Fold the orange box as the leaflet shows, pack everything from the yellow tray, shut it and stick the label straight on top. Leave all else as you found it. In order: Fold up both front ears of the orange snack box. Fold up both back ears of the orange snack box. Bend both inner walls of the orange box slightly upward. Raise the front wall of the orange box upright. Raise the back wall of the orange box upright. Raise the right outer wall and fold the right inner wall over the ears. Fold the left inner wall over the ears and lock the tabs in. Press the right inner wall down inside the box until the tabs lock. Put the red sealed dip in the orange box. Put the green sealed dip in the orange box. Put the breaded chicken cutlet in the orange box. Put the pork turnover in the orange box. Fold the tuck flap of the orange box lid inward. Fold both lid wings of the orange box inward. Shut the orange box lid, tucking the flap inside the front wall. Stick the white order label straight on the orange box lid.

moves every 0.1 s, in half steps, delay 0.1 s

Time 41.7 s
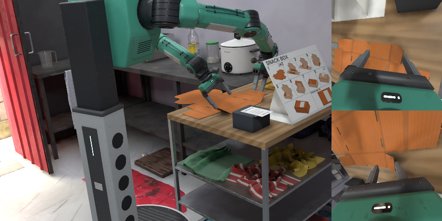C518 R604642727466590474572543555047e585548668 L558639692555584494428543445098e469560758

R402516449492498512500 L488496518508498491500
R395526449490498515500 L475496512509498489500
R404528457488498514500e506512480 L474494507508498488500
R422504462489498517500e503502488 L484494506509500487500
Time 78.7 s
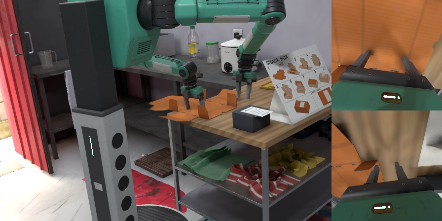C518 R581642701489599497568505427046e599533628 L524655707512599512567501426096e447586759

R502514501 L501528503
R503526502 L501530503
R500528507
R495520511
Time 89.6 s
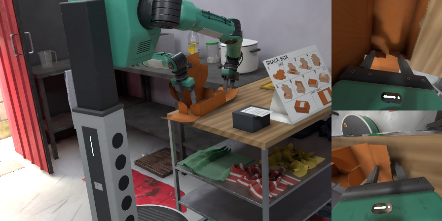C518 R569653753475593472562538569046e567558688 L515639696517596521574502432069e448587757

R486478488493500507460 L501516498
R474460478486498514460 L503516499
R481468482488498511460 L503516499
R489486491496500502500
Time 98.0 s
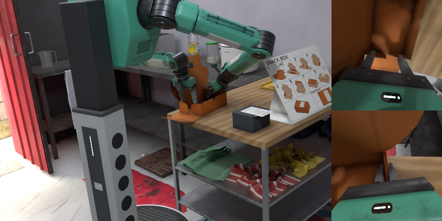C518 R543649740451570551565491575013e589566633 L516639697517596521574502432068e448586757

R498538499
R497538501503500499508
R496536499503500502500
hold
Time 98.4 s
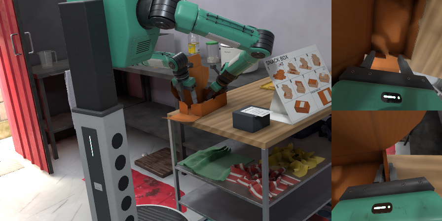C518 R543650740453573550565490575014e589566634 L516639697517596521574502432068e448586757

R494532501
hold
hold
R494534501
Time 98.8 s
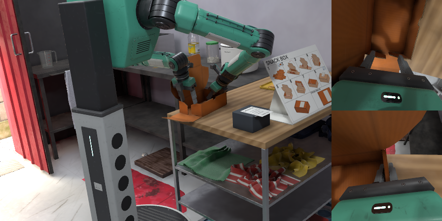C518 R543651740454573550566490575014e589566634 L516639697517596521573502432068e448586757

hold
R494536501
hold
hold
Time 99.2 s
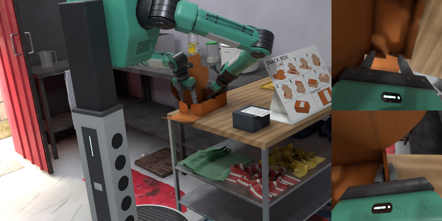C518 R543651740454573550566490575014e589566635 L516639697517596521573502432068e448586757

R494524501502500511490 L498496496496496499478
R494512501497500515500e491522499 L496476492494494501500
R493504503497498515494 L501464484496496502500
R494496501501498513495 L503464478501498506500
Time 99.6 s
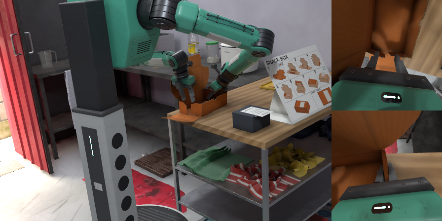C518 R543651740451574546567498574010e590565636 L516636696516597520575501434046e449587757

R496496495507506512495 L490478479502498501500e516492491
R506498487509514508495 L476490486498498496500
R516502477506524502500 L463496494496500492500
R522504471504532501500 L457496500496502492500
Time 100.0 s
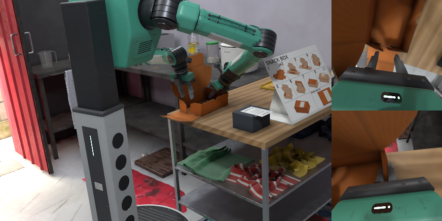C518 R546650739452572549572501569009e590565633 L514632692516597519576501435046e451586756

R527504470506538502500e512474467 L457496507496502492500
R530504470506538502500e512472472 L459496511494502491500
R527504470504536501500e504492462 L463498516493500493500
R522504471506534502500e490528440 L465498520492498494500
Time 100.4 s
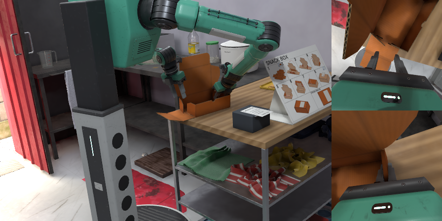C518 R553650733466573560588501548009e593558627 L505631694522596515575493434046e442587761

R524502471506536502500e476552421 L468498527493500493500
R531504468504538501500 L471498533493502493500
R533504469506538499500 L473500540492502494500
R533504469506538499500 L479502546491502496500
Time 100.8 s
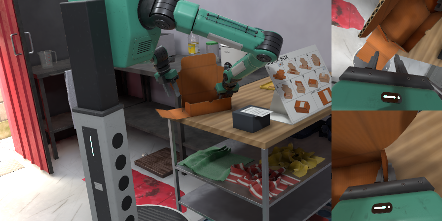C518 R559650726483573567597501524009e590565612 L498631700527596509574486434046e430587768

R533504469506538499500 L482504553491500496500e434478540
R533504469506540499500 L484504557489500495500e432472541
R529504467506540499500 L489506560488504497500
R528504466507538497500 L494508563488506497500
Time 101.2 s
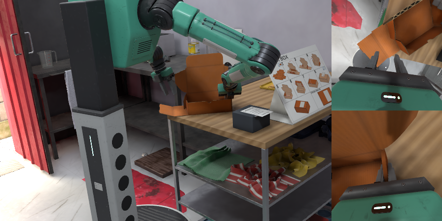C518 R566650720502573569600501496008e583574599 L494631712530595502573478435046e416582776

R525504466507538497500 L500510568488506497500
R522504467504538498500 L507512572487508498500
R521506466504538498500 L512514575487506501500
R519504465505538496500 L517516579487504501500e473468518
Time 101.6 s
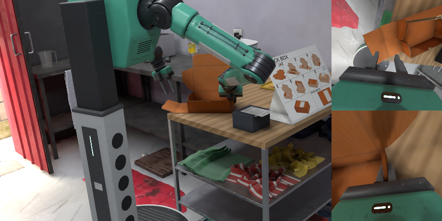C518 R572650712521572566595500470008e577580590 L495634727531595491569471433046e402576782

R515504464505538496500 L525516577487506501500e487470515
R512504465505538496500 L531514576487506501500e499478512
R510506463505540496500e466532487 L538514576489506502500
R505504465503538495500e466532489 L544514575491508503500
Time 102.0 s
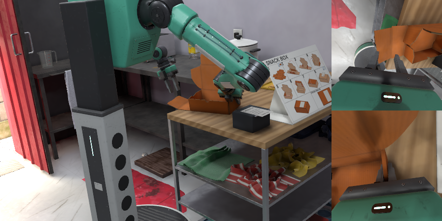C518 R575649705538572558584500445008e570585585 L501638744529594480566465434046e398570786

R501506469503532495500 L538512562492506502500
R500506478503524495500 L527510542493502503500
R499506487503514495500 L518520517
R499504494 L515532496
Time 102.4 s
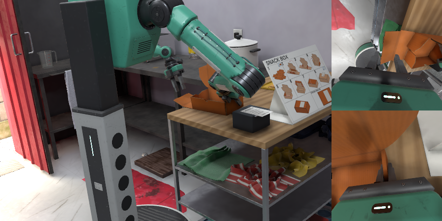C518 R576649700548572549571500430008e565589583 L508640756526593473565463434046e404568786

L513540485
L514538483
L514530483
L513520480
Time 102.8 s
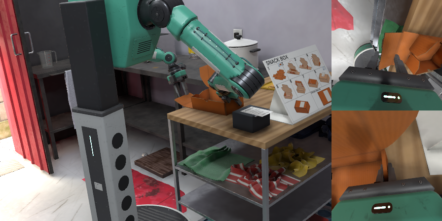C518 R576649699549572549570500429008e565590583 L511649753526593473565463434046e408573783

L509510487
hold
hold
L513476485493500493460
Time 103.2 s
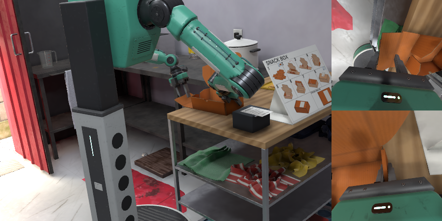C518 R576649699549572549570500429008e565589583 L513651752526593474565463434046e411575782

L523458477486500486460
L519466482488500489460
L507486490497500498474e508494503
L508480488511500509500
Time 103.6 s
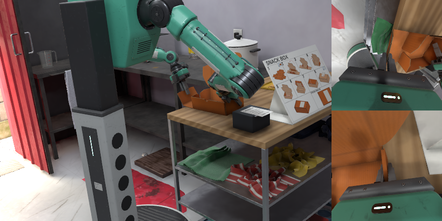C518 R576649699549572548570500428008e565590583 L516645749531589467562455436004e410575782

L512464486521500519500
L519456479523498523500
L522456474525498524500
L528458468525500524500
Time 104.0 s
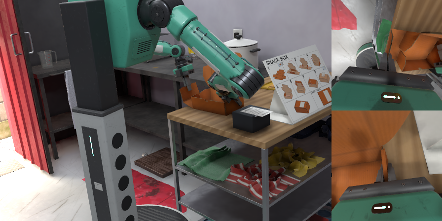C518 R576650699549573548570500428008e565590583 L519638746517597482568475431002e420569783

L531462465524500521500
L533468462523498520500
L534478463523498520500
L534486463524500521500e599474449
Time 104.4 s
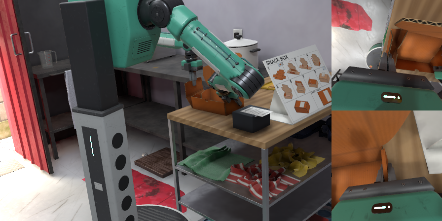C518 R576650699549573547569500428008e565590584 L526630739499600500570501429002e441561779

L534492463524500521500
L533498465522500517500
L527502470519500515500
L516504484512500508500
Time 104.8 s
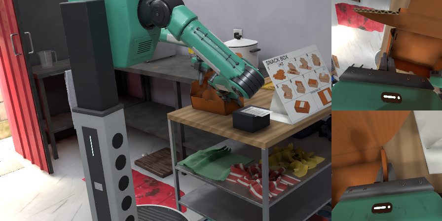C518 R576650699549573547569500428008e565590584 L533627731481597517568526431002e462556767

L505504496
hold
hold
L499504502499502497540
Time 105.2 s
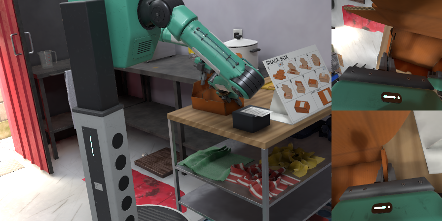C518 R576650699549573547569500428008e565590584 L534627730478595521567530432002e467555762

L499504502501502498540
L499504502501500498540
L497500501499500497527
hold
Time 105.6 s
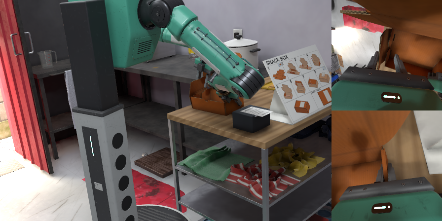C518 R576650699549573548570500428008e565590583 L535628730479595521567530432054e467556762

hold
L493488510498500496500
L485472529492500487500
R499504502 L474466545486502478500
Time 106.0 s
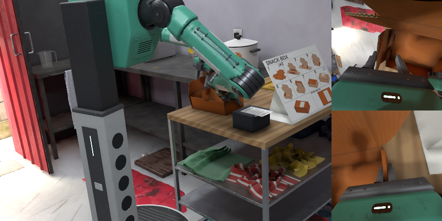C518 R576650699549573548570500429008e565590583 L534626732482596520567527431055e465555764

L465470556482502473500e410486577
L463480559481500471500e396496572
L462492556482500469500
L460506553481500471500
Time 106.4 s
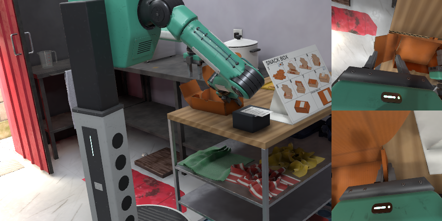C518 R576649699549572548570500429008e565590583 L527621744503600507570503429055e446553779

L459508554480498469500
L460508555481498468500
L463508552482498469500
L475520541482498469500e402524509
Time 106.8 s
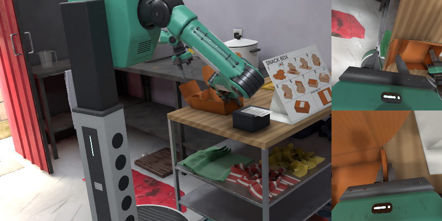C518 R576649699549572548570500429008e565590583 L518623755526596494568477430055e420558788

L495538526482496469500
L514550507482496469500
L532554488484496470500
L543546469485494473500
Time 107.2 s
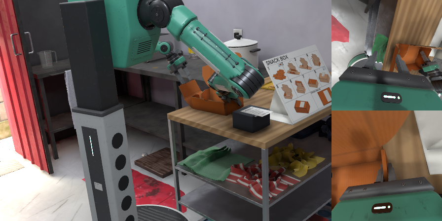C518 R576650699549573548570500429008e565590583 L518632760548586482561453436054e403566787

L550538454486494478500
L551532450486496481500e529544471
L550528451489496481500
L542518456500492486500
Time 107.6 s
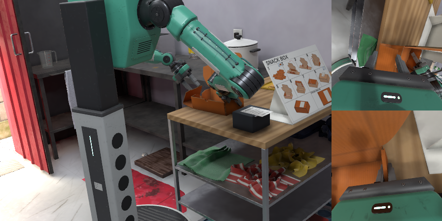C518 R576650699549573547569500428008e565590584 L529640751562575475554437444055e405577781

L534500460513488492500
L529486464524484497500
R496500507507498493500 L530486460528486497500
L532490459530488498500
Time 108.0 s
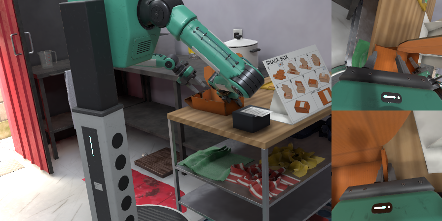C518 R576650698549574546569499427009e565589584 L535639745567574493557442441056e409585775

L531494461529488500500
L529498464528490502500e553524464
L525506466528492505500e556516467
L522512471528492505500
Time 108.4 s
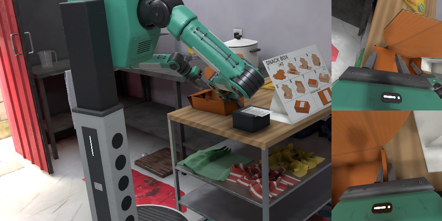C518 R576651698548575545568499427009e565590584 L541635739565574518563460434055e419592767

L518518476528494505500
L514528483528496509500
L508540491526498515500
L501552498522500517500
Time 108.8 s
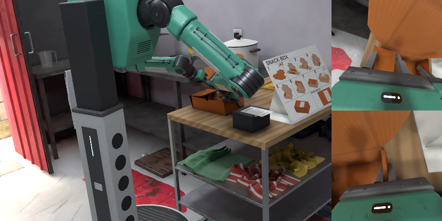C518 R576651698549575545568499427009e565590584 L544636736559570540569482429055e430594761

L494564506518502519500e526502483
L483574515510500517500e508504491
R501500503500500500500 L501502503500500500500
L503500499494500498500
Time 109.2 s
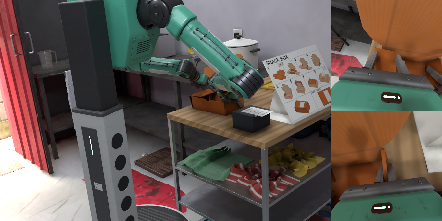C518 R576651698549575545568499427009e565590585 L544636736554566552569500428055e437593758

hold
hold
hold
L491476503489502509500
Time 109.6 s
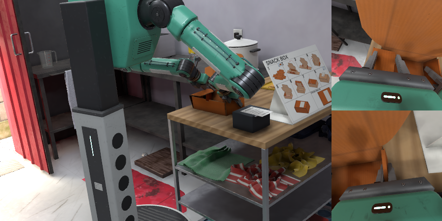C518 R577651698548575545568500427008e565590584 L546636736555566550569497428055e437593758

L487448508480504515500
L482434517471504514500e490466539
L473440523468504512500e475468544
L466454530467504507500e458476541
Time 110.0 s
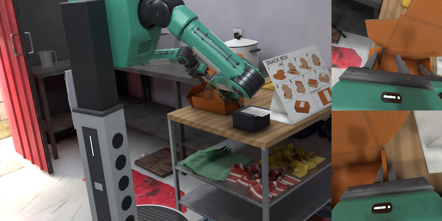C518 R576651698548575545568500427008e565590584 L543626738550578537568491427055e436589763

L461470534466504504500
L458486537469504503500
L459498540471504500500
L461506541473504497500
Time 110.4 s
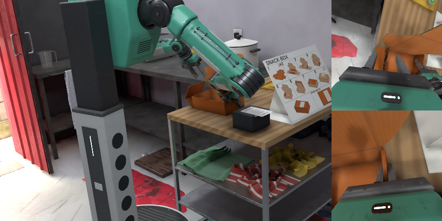C518 R576651698548575545569500427008e565589584 L534621747549586513566474429055e421585772

L461506541475504498500
L463506538477504499500
L469506532481504499500
L481504518488502499500
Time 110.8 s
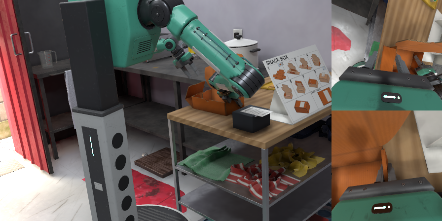C518 R576651698548575545568500427008e565589584 L527622754550587498563462433055e410585775

hold
hold
hold
L498498499
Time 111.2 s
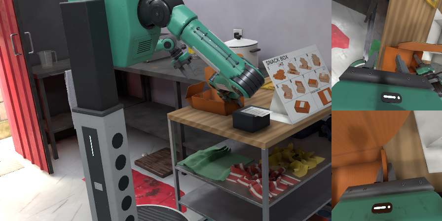C518 R576651698548575545568500427008e565589584 L525623755550586495563459434055e407584776

Le502494504
L498500499
L498500499
hold
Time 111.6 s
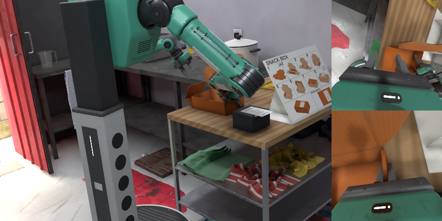C518 R576651698548575545568500427008e565589584 L525623755550586495563459434055e407584776

hold
L499522497488502492505
L501546496476502486500
L502556494471502483500
L508556488473502479500
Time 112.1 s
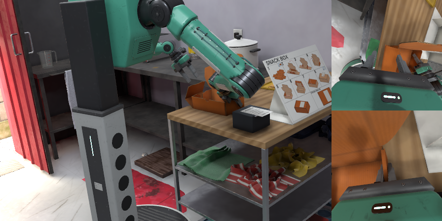C518 R576651698548575545568500427008e565589584 L526628755554583487560451437060e404587774

L515552481477500480500
L523544472481498482500
L528528466488498485500
L528514466498494489500
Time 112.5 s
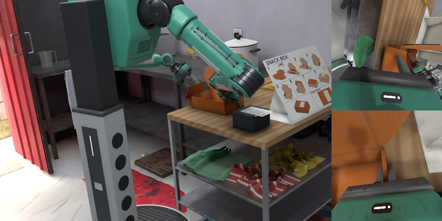C518 R576651698548575545568500427008e565589584 L529640751565571472551432447060e401595767

L527504467506490492500
L526496469511490495500e521518480
L523490472519488501500
L521488476527488503500
